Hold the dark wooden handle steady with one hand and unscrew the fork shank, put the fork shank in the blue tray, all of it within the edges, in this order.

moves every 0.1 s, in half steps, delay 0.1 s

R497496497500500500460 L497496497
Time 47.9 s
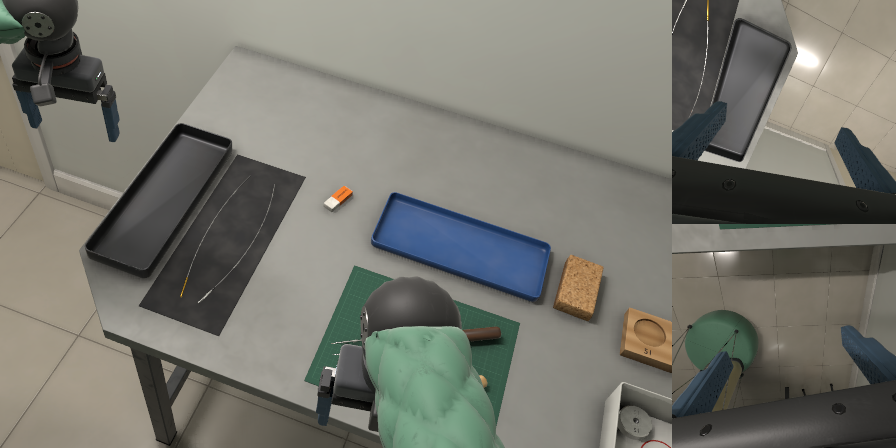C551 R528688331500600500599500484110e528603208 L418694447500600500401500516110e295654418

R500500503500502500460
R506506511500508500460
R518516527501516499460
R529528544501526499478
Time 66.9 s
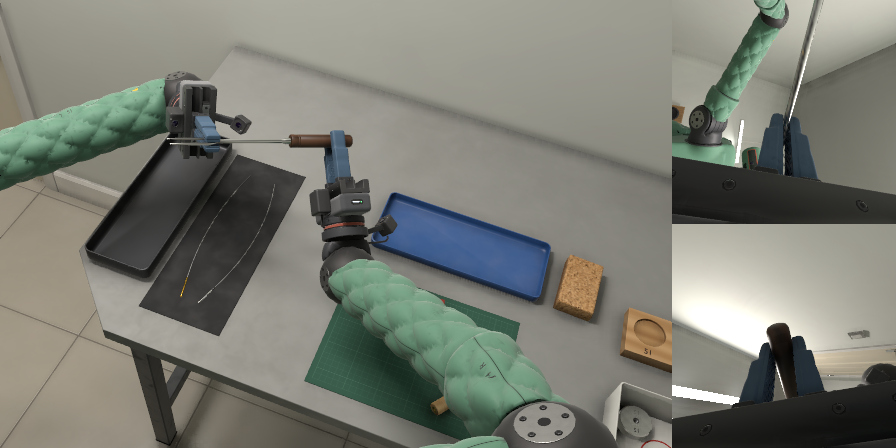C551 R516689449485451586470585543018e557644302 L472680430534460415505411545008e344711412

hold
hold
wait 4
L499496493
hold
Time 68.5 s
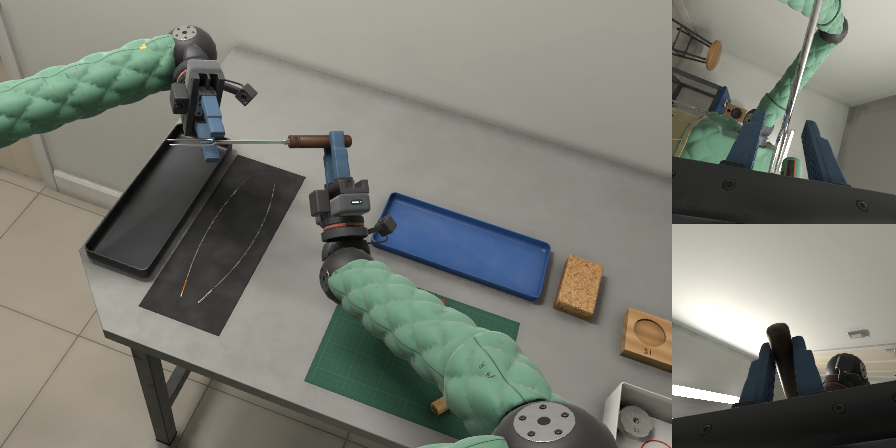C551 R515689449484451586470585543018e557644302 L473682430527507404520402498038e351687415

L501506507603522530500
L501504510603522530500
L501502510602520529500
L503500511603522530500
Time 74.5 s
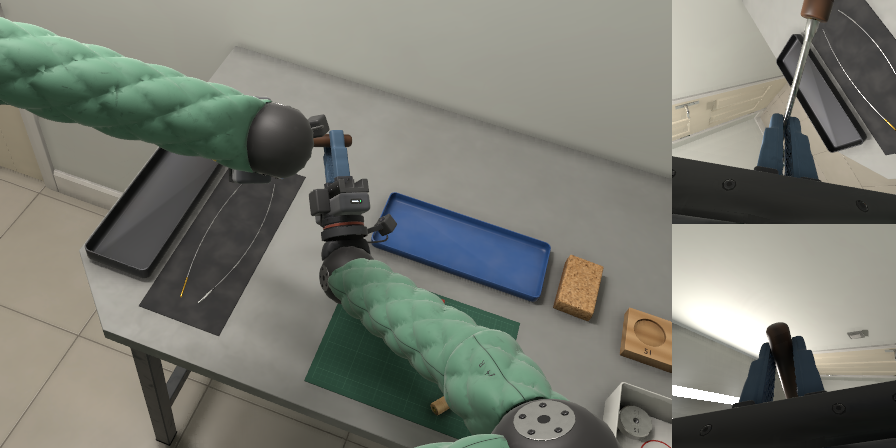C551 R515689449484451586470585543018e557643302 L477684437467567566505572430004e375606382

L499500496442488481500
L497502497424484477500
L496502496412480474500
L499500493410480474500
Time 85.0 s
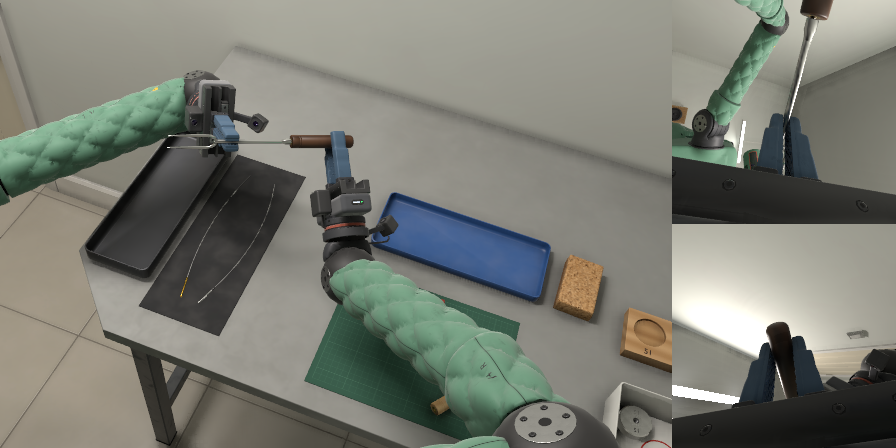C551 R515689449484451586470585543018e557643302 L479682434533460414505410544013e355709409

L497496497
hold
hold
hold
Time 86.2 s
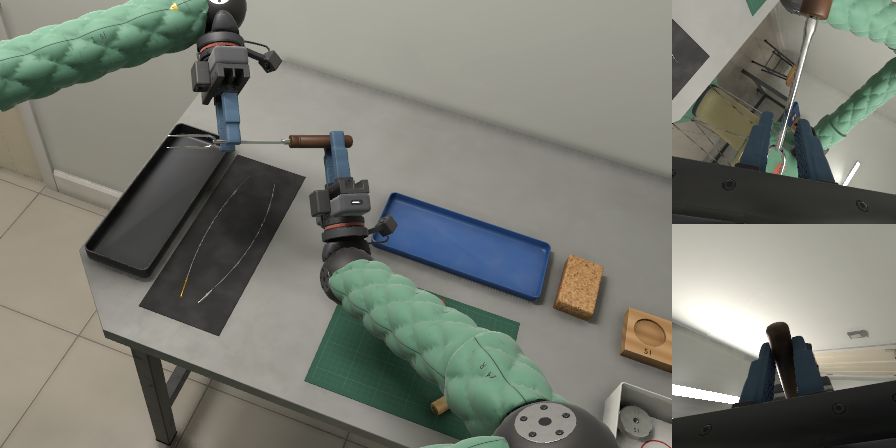C551 R515689449484451586470585543018e557643302 L478684433513555417531418451024e362668410

L493500504603522530500
L494500506603522530500
L497498506603520530500
L497496506604520529500
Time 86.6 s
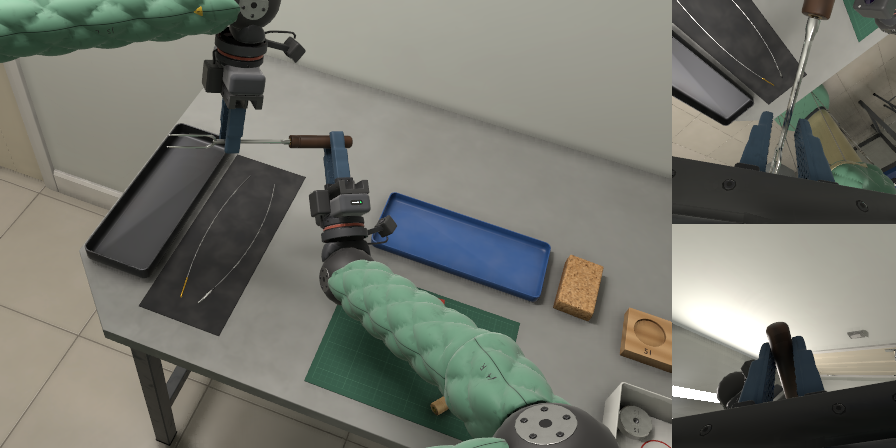C551 R515689448485451586470585543018e557643302 L477685435483598488529493405024e365630401

L496496504604522529500
L496494504600520527500
L500494500578516522500
R497496500 L499496499555512516476
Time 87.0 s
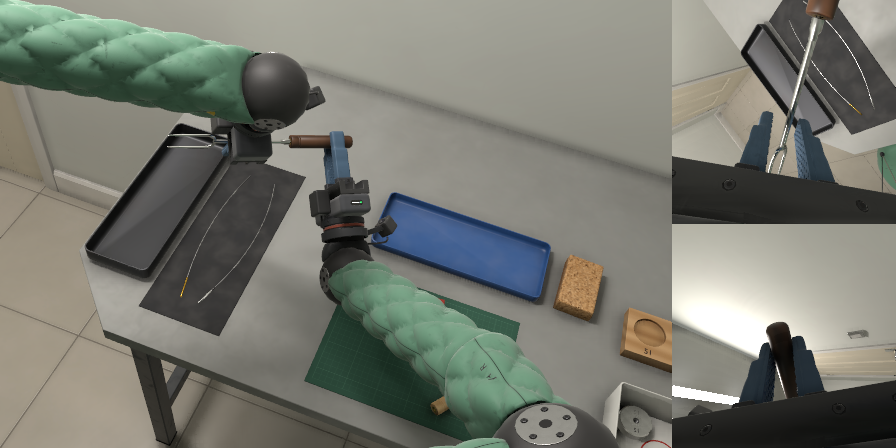C551 R515689448485451586470585543018e557643302 L477684436469580551512557419024e370612389

L497500500531506509500
hold
hold
L497498494496500499500
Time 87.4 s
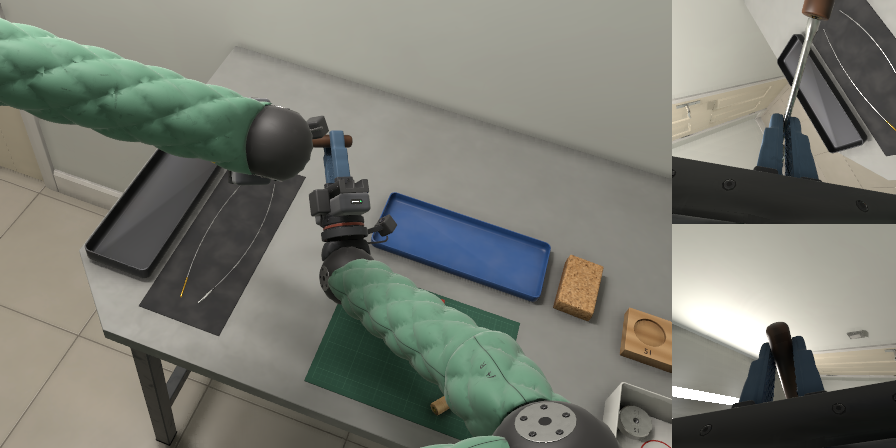C551 R515689449485452586470585543018e557643302 L477684437467566567505572431005e375605382

L499498493482496493500
L500498494462492487500
R497496500 L497502497439486481500
L497502494421482477500
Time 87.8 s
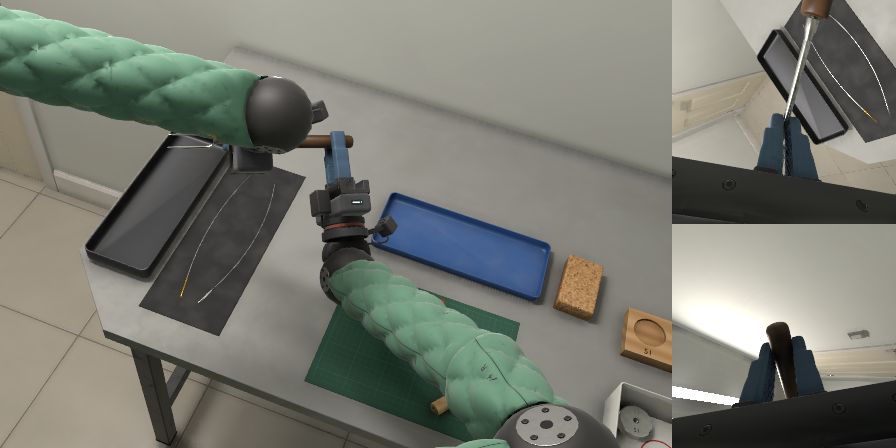C551 R516689448485452586470585543018e557643302 L477684436469580551512556418005e372609386

L497502494411482473500
R497496497501498499500 L499500493411482473500
L501500490411482473500
L503498489410482474500
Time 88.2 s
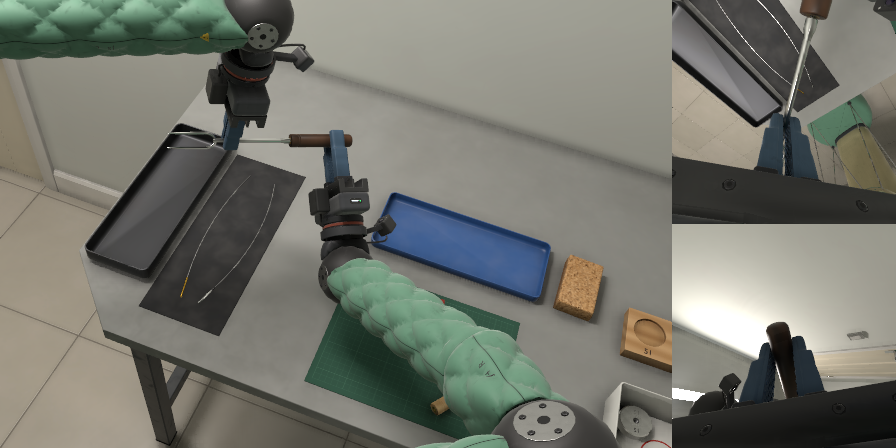C551 R515689449485452586470585542018e557643302 L477684435487597480530485406004e364633403

L501496490410482474500
L501496490410482474500
L500496492408482473500e534632509
L500494492408482473500
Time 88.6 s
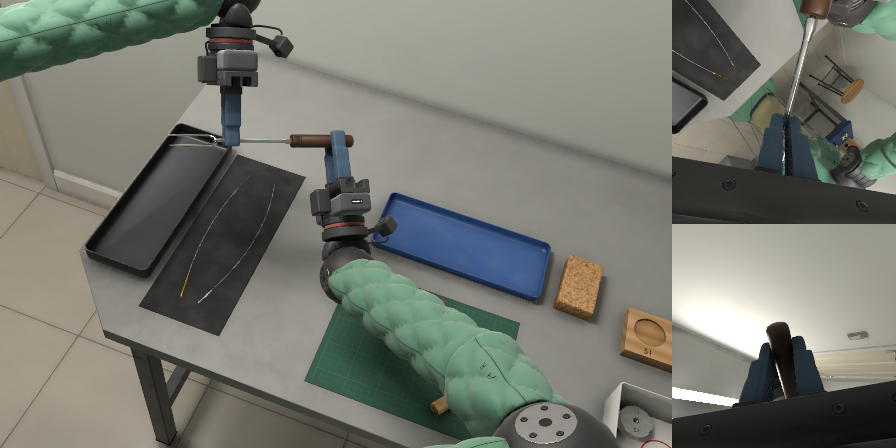C551 R516689449485452586470585542018e557643302 L478684434510563423532425442005e364659409

L500492492410482474500
L501492493408482473500
L500494494408482473500
L501492496412482474500
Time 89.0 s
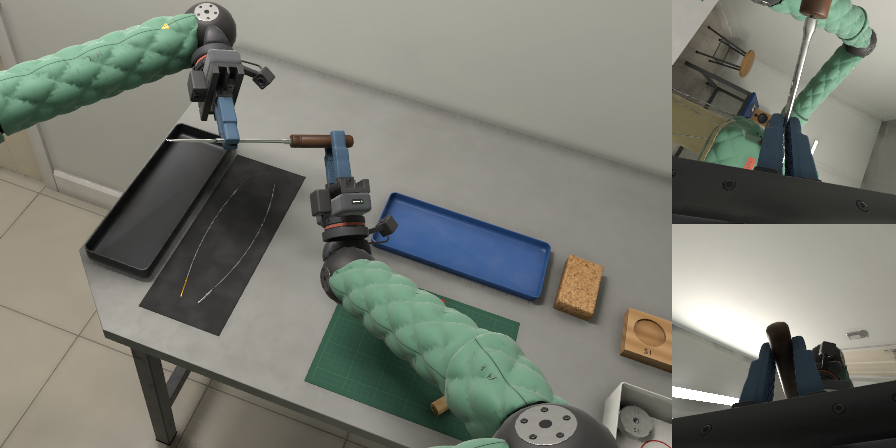C551 R516689449485452586470585543018e557643301 L478683433527509404520402497005e361681411

L499492499428486478500
L499494499446490486519
L500494497470496493500
hold
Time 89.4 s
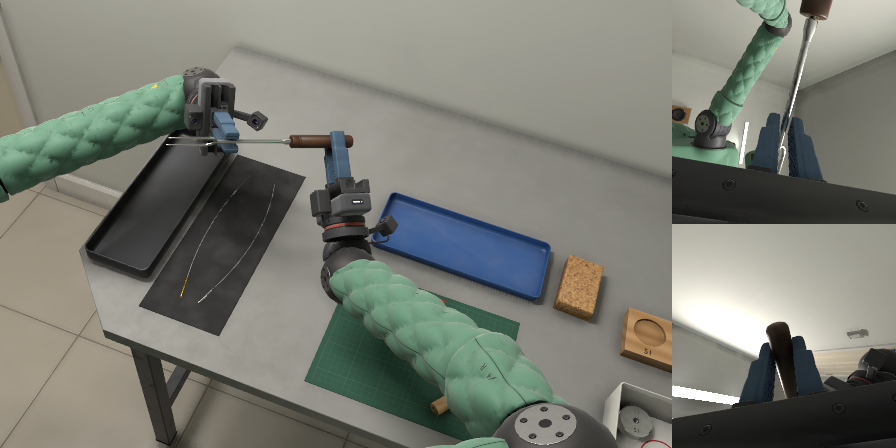C551 R515689449484451586470585543018e557643301 L479682434533460415506410544024e355710409

L497496497499500499500
L497498497503500500500
L496498496520504506500
L493498493544508513500
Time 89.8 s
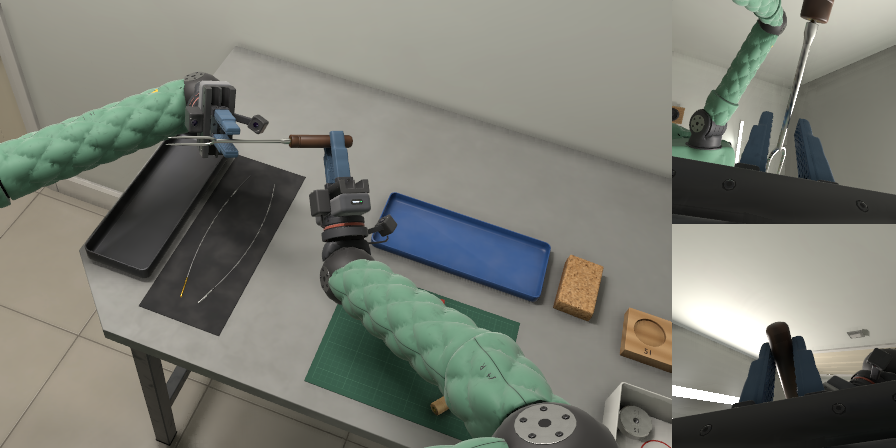C551 R515689449484451586470585543018e557643302 L479682433533462414506410542024e355710409

L494500491571514520500e552368502
L496500493593518526500
L493498496602520529500
L492500500603522530500
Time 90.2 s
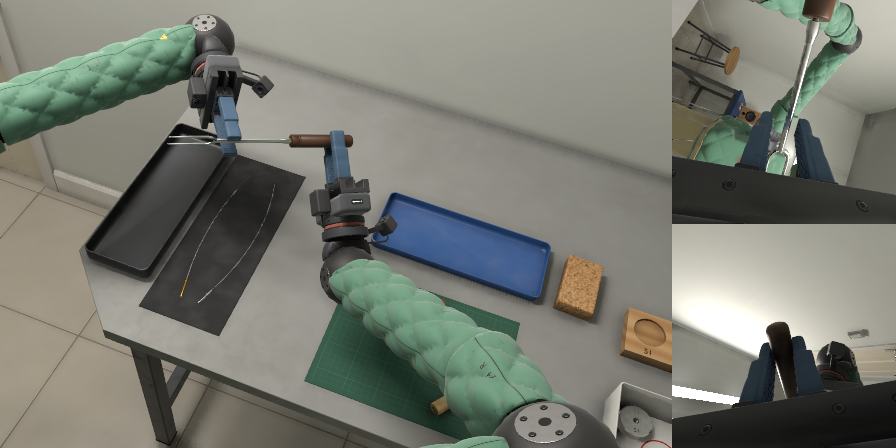C551 R515689449484451586470585543018e557643301 L479683433524518405523404487024e360685412

L493502501603522530500
L494502503602520529500
L494502506603520530500e529366458
L494500506604520529500
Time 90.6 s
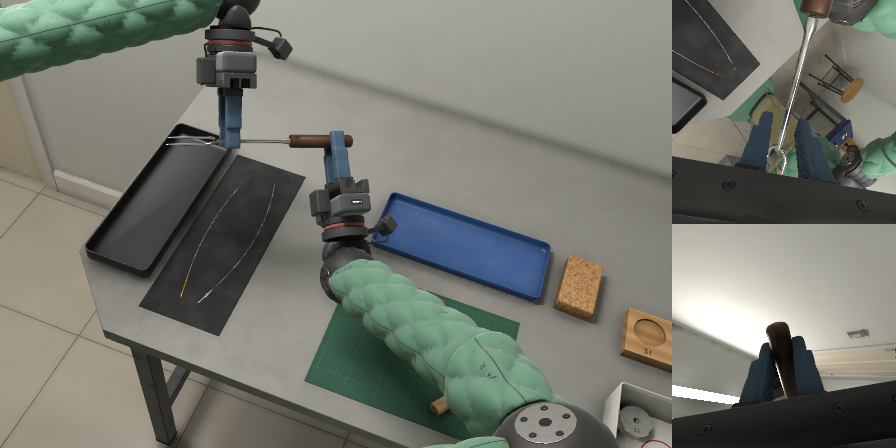C551 R515689449484451586470585543018e557643302 L478685434500582443534446423024e363653408

L496496504604520529500
R497496497 L496496504603522530500
L497496506603522530500
L497496506597520527500
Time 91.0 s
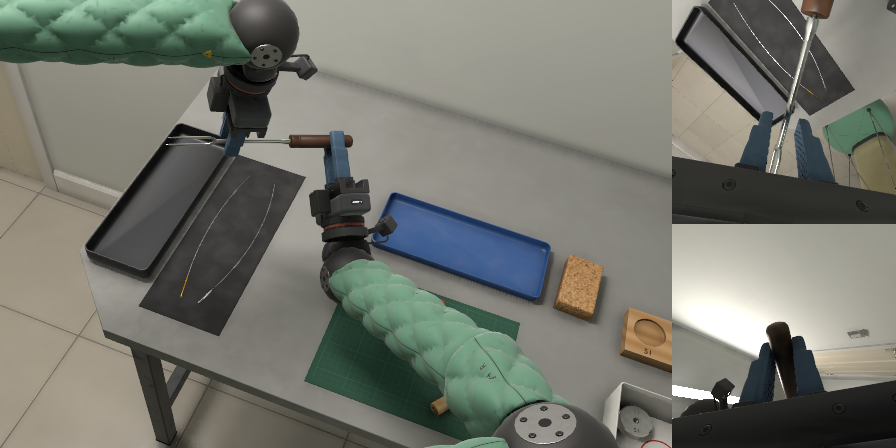C551 R515689449484451586470585543018e557643302 L477685435475595517523523405024e366623397

L499494501582516523500
L499494499556512514476
L497498497531506509500
L496500499510502501500
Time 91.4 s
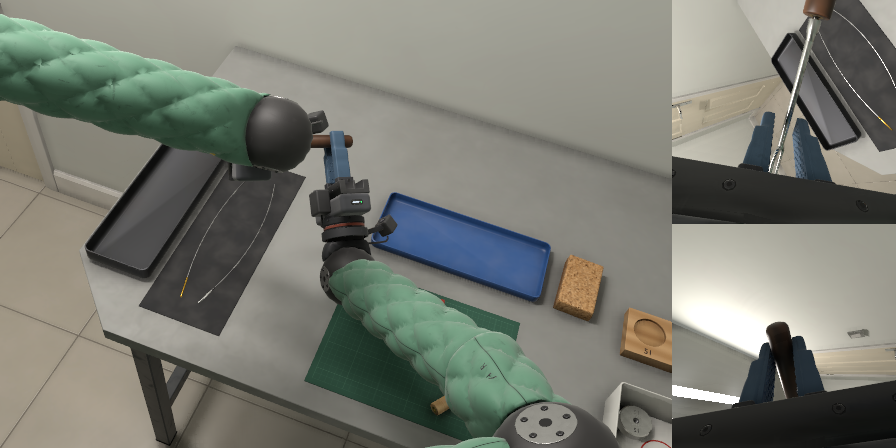C551 R515689449484451586470585543018e557643302 L477684436467568566506571430009e374606383

hold
L497498497496500499500
L497498494480496494500
L499498493463492488500
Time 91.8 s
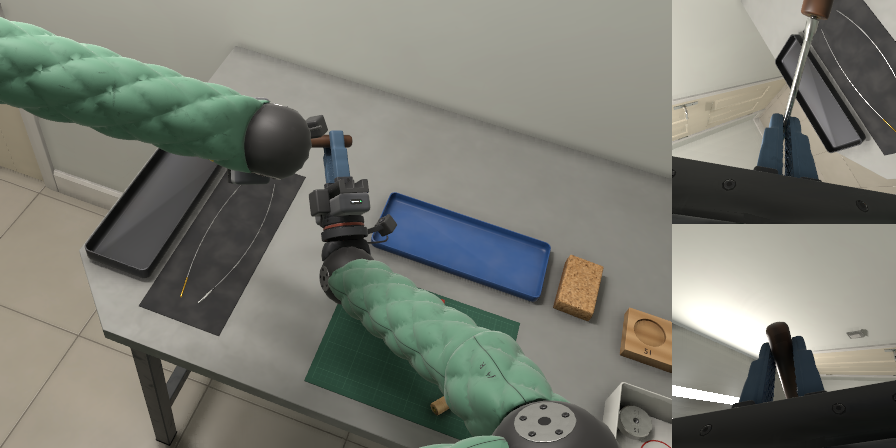C551 R515689449484451586470585543018e557643302 L477684436467569565506570429005e375605382

L497500494439486481500
L497502494420482475500
L499502496410482474500
L499502493410482474500
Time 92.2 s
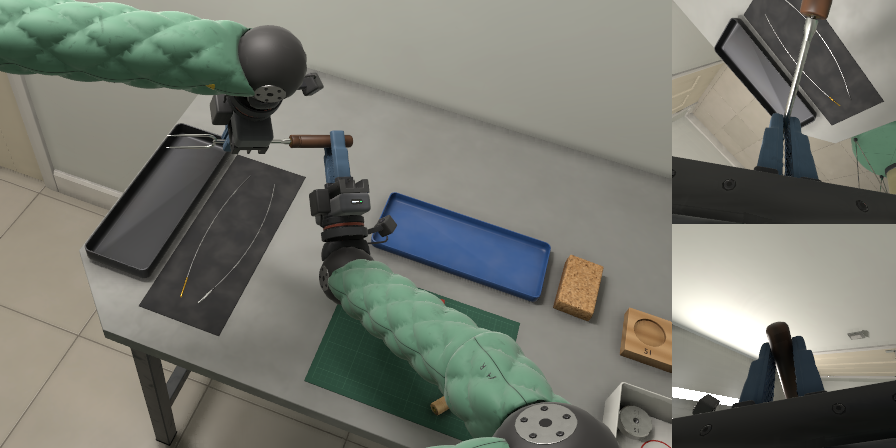C551 R515689449485452586470585543018e557643302 L477684435475594521522527406004e368616393

L501500490412482474500
L501498490412482474500
L500496489410482474500
L500496489410482474500
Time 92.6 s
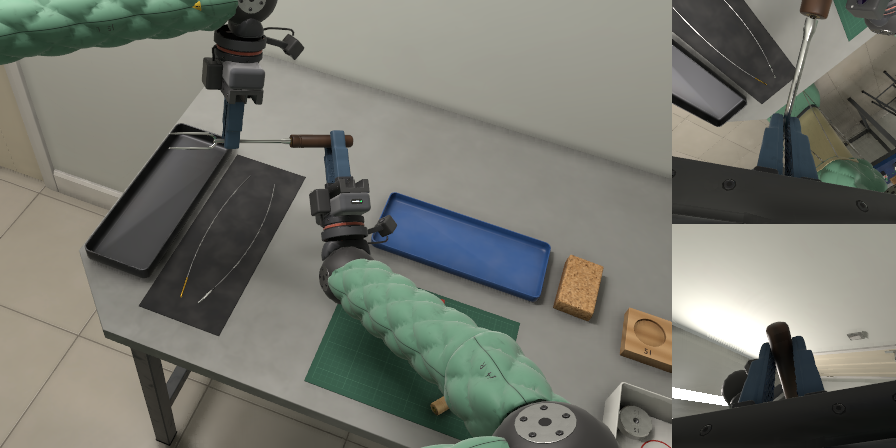C551 R516689449485452586470585542018e557643302 L478684434498585448533452419005e364646407

L500496492410482474500
L501496493411482473500
L501494493411482473500e523632500
L501494493410482474500
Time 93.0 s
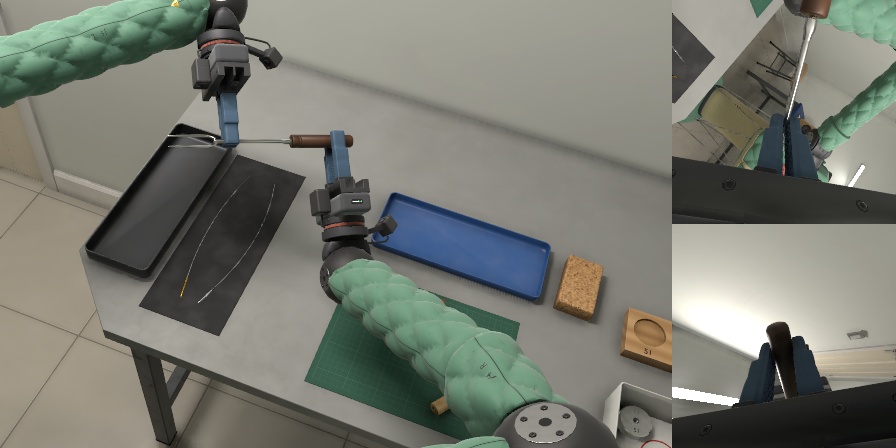C551 R516689449485452586470585542018e557643301 L478683433520535408527408471005e362673411

L501492493408482473500
L501492496410482474500
L500492500427486480500
L500494500445490484519
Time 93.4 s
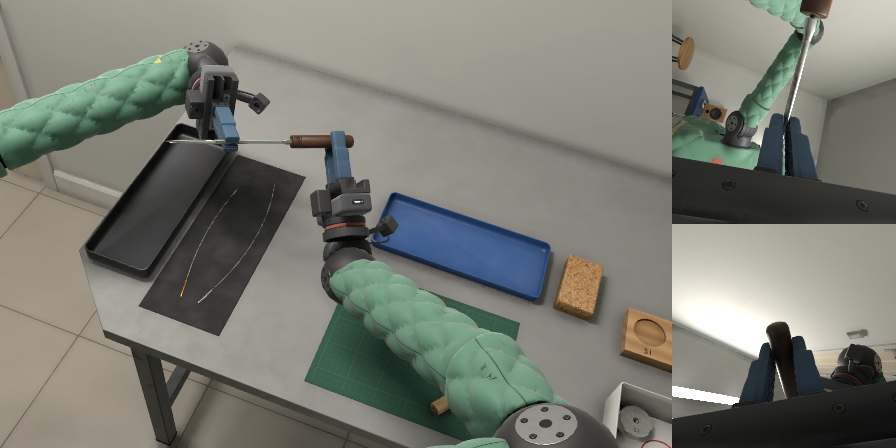C551 R516689449484452586470585542018e557643301 L478682433532477408511405528005e357697411

L500494497472494491500
hold
hold
hold
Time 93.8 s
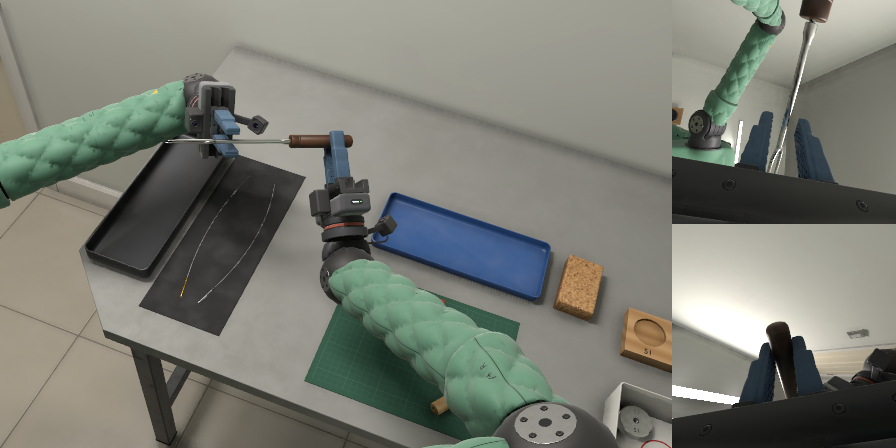C551 R515689449484451586470585543018e557643302 L479682433533459415505411545024e355710409

hold
L496498496521504507500
L494498494545510514500
L494496494571514520500
L494502494590518526500
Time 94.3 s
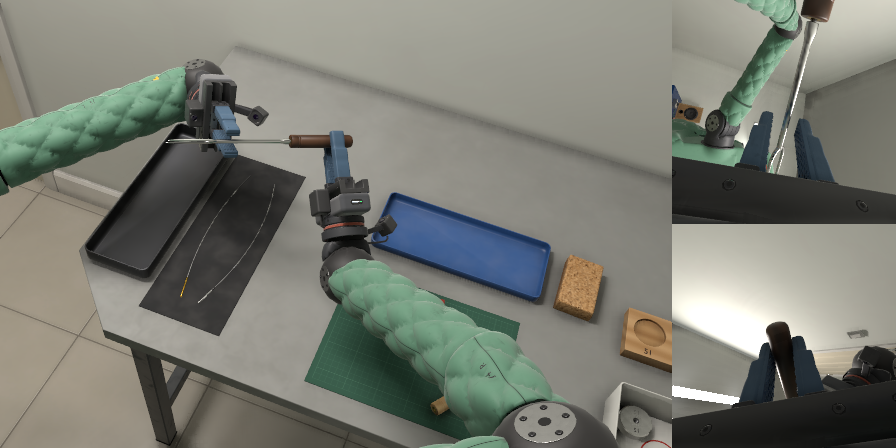C551 R515689449484451586470585543018e557643302 L479682433532475409511405530024e356702410

L493498496603520530500e568328486
L493502499602520532500e560338475
L493500501604522532500
L493502504603522530500
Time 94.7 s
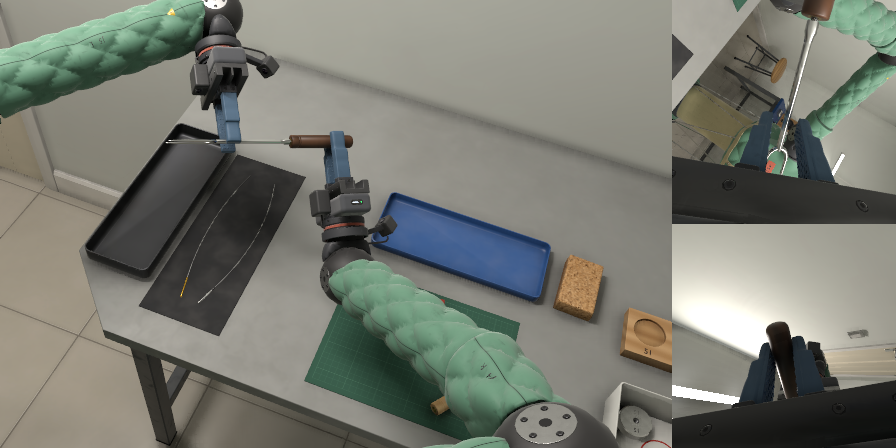C551 R515689449484451586470585543018e557644301 L478684433513555417532419451024e364659409

L493500504602522529500
L496500504604522529500
L496498504602520529500
L496496504603520530500
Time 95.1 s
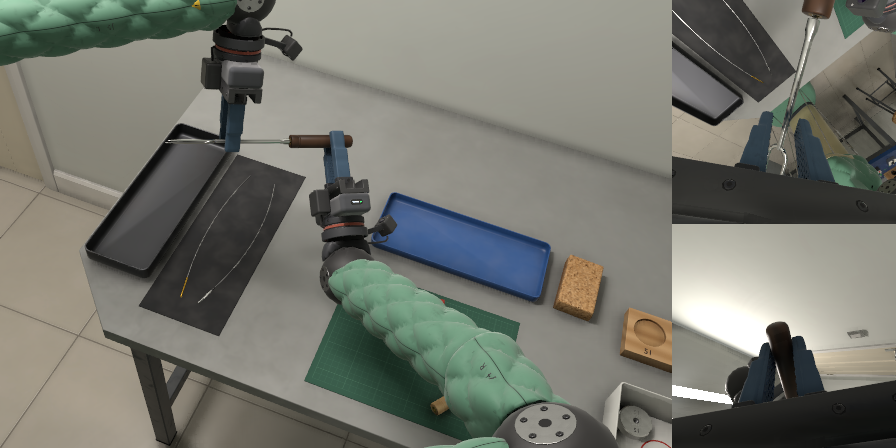C551 R515689449484451586470585543018e557643302 L477685434489594469532474409024e364637404

L497496506602522529500
L499494504597522527500
L499494501580518522500e560438427
L497496500558512516476
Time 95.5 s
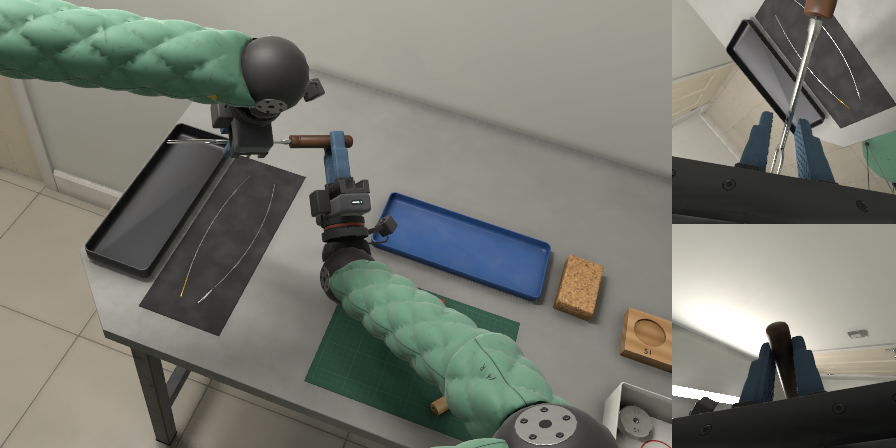C551 R515689449484451586470585543018e557643302 L477684436469584544514550415024e370612389

L496498499531506509500
R497496500
hold
L497498497497500497500
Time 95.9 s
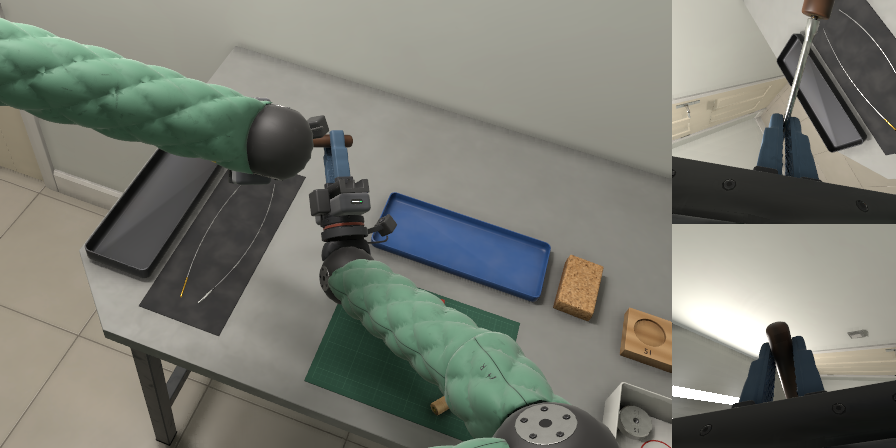C551 R515689449484451586470585543018e557643302 L477684437467567567505572431005e375605381

R499496496 L499498493483496494500
L499498493463492488500
L499500496439486481500
L499502496420482475500
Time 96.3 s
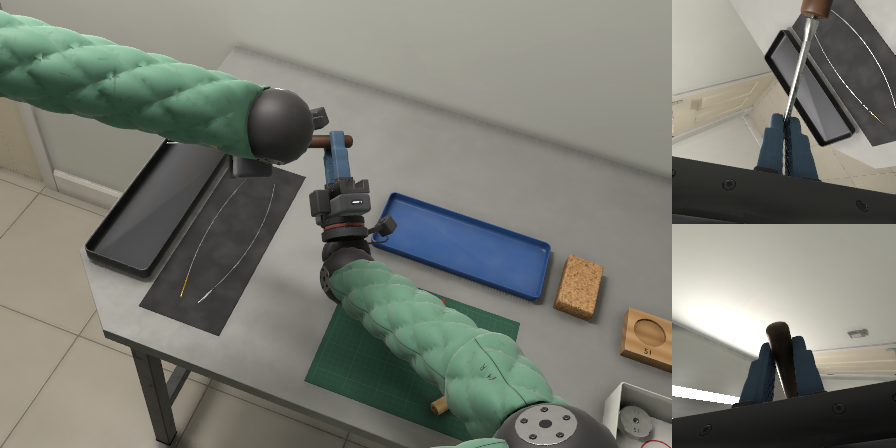C551 R515689449485451586469585543018e557643302 L477684436468580551512557418005e371611388

L497502494412482474500
L499500493411482473500
L501498490411480473500
R499494493 L501498490411480473500
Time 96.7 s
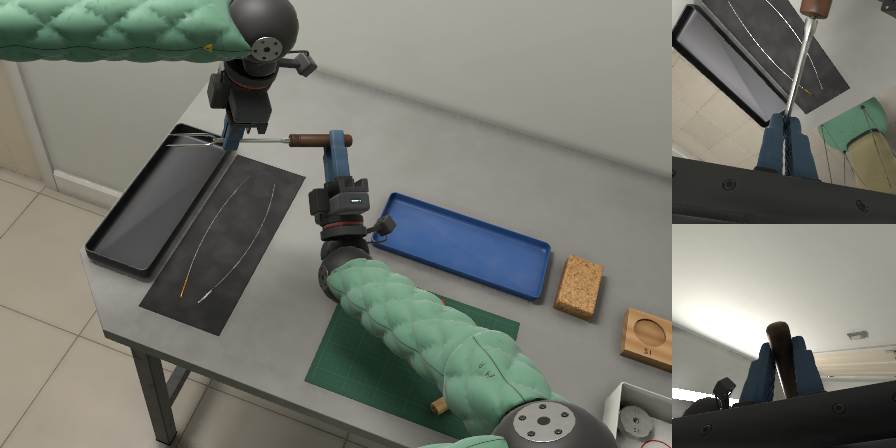C551 R515689449485452586469585542018e557643302 L477685435481598496528501404005e365627399

L501496490410482474500
L500496492410482474500
L500496492410482474500
L500496492410482474500
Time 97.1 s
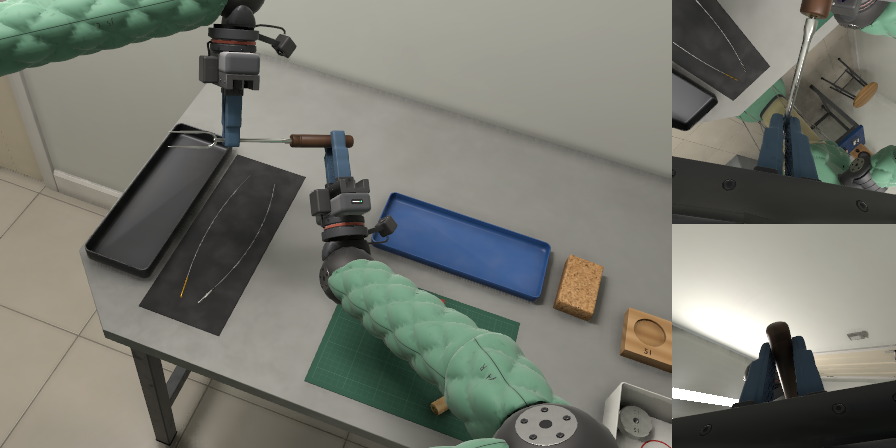C551 R516689449485452586470585542018e557643301 L478684434503576435534438429005e364652408

L501494493410482474500
R494494497 L501492493411482473500e509638494
L500492494410480474500e497644494
L500492497411482475500e496648484
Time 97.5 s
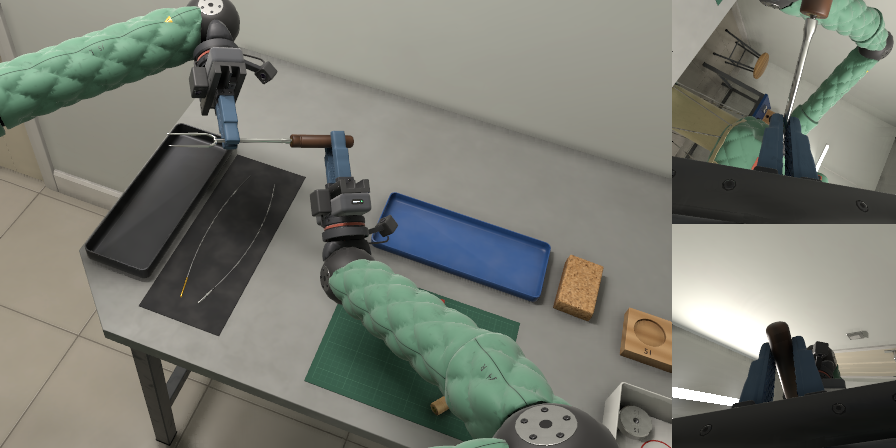C551 R516689449484452586470585543018e557643301 L478683433526509404521402497005e359688412

L500494500427486480500e500626477
L501494499446490486519
L500496497470494493500
hold
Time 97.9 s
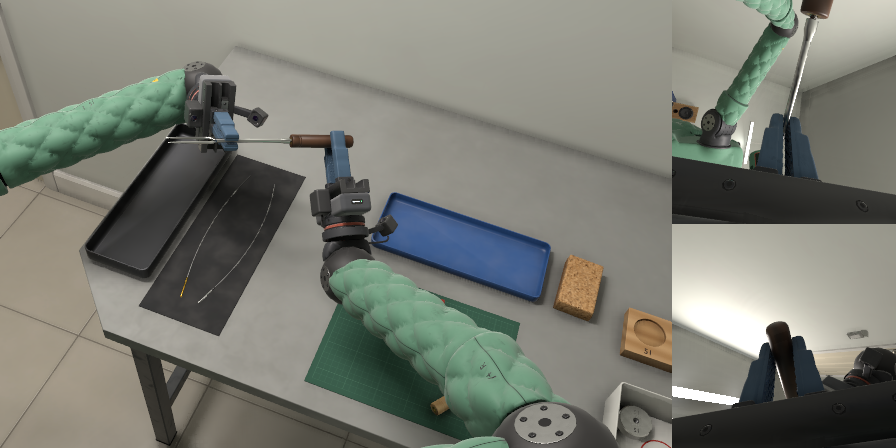C551 R516689449484452586470585543018e557643301 L478682434533461414506410544005e354709409

hold
L500498497500498500500
hold
hold
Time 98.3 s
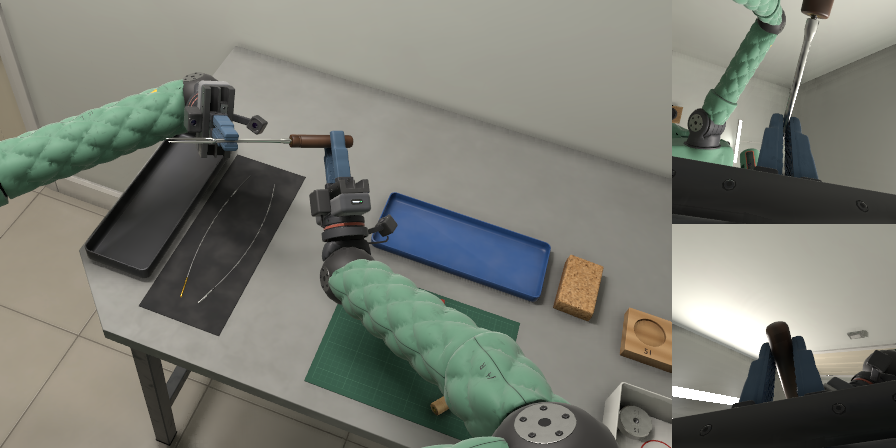C551 R515689449484451586470585543018e557643302 L478682434533459415505411545005e354709409

hold
L497496497503500500500
L494498494520504506500
L494498491544510513500
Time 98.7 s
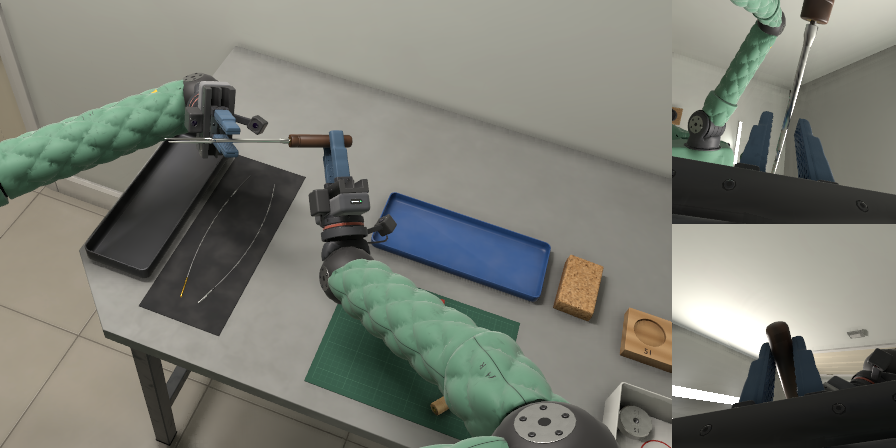C551 R515689449484451586470585543018e557643302 L479682434533461414506410543024e355707410

L494498491571514520500
L494500494592518527500
L494502497600520530500
R499496496 L493500499603522530500
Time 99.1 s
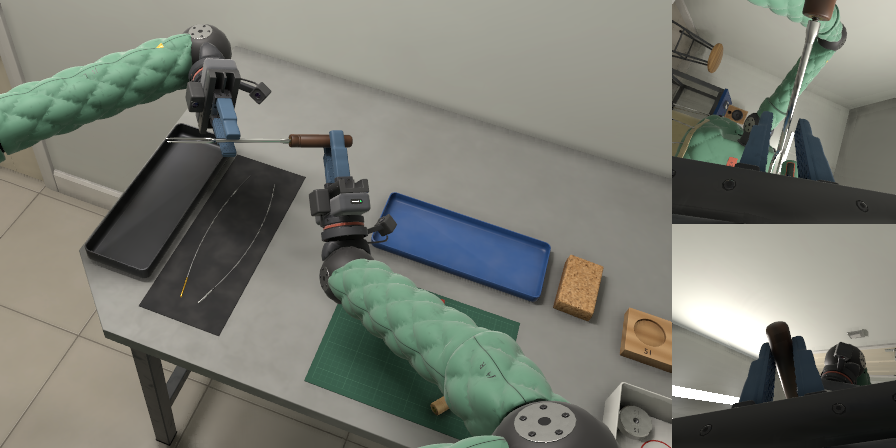C551 R515689449484451586470585543018e557643302 L478683433527509404521402497024e359685412

L494500500603522530500e551348466
L494502503603522530500
L491500506603522530500
L494500506603522530500
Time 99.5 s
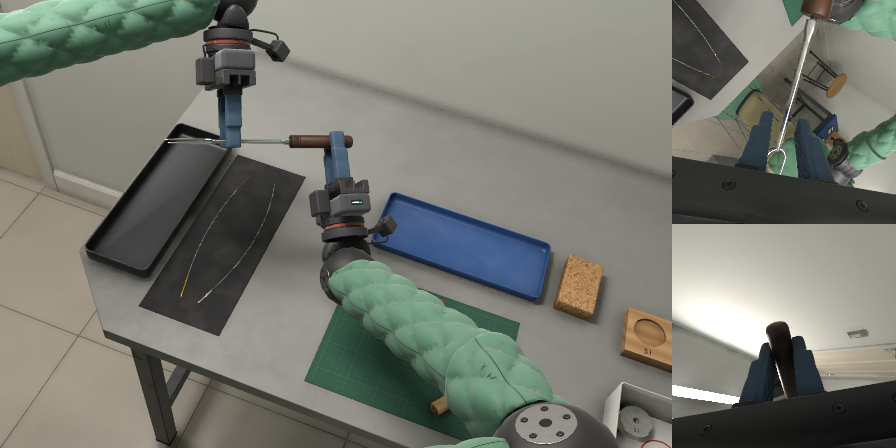C551 R515689449484451586470585543018e557643302 L478684433503576435534439429024e364651408

L497498506604522529500
L496498504602522529500
L496496504602520529500
L497494503597520527500
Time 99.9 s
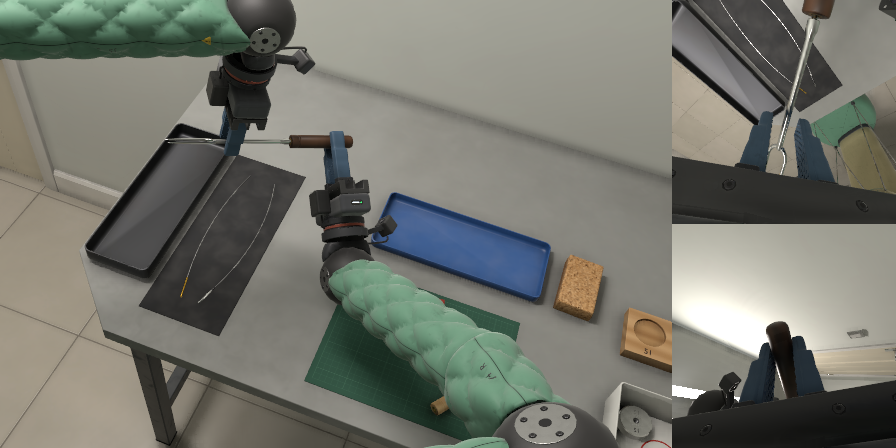C551 R515689449484451586470585543018e557643302 L477685435477597508525513404024e366623397

L499494501580518522500
R497496500 L500496500558514516476e555466442
L497498500531506509500
hold
